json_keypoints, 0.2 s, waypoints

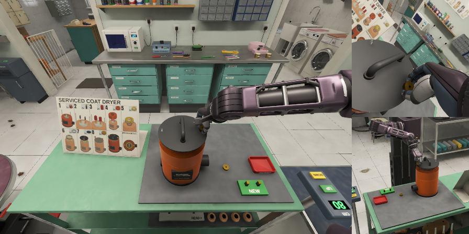R 482 -135 281, -1 -1 -100, 99 15 -1, 18, tips 15 24 104, 20 54 105, 5 55 105, -8 33 51, -18 33 46. Base. Camera 135 -10 653, 75 -6 -66, -8 -100 0
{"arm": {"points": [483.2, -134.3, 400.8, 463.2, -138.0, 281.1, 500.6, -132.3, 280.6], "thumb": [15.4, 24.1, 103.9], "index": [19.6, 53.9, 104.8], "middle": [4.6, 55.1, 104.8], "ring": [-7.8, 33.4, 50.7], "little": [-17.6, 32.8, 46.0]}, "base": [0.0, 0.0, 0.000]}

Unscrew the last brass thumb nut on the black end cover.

{"arm": {"points": [482.5, -134.9, 401.5, 472.1, -142.7, 281.6, 491.2, -129.6, 281.3], "thumb": [12.4, 46.1, 95.9], "index": [18.6, 42.9, 100.8], "middle": [4.5, 42.2, 99.8], "ring": [-7.8, 33.5, 49.3], "little": [-17.5, 32.8, 44.6]}, "base": [-0.1, 0.0, -0.001]}
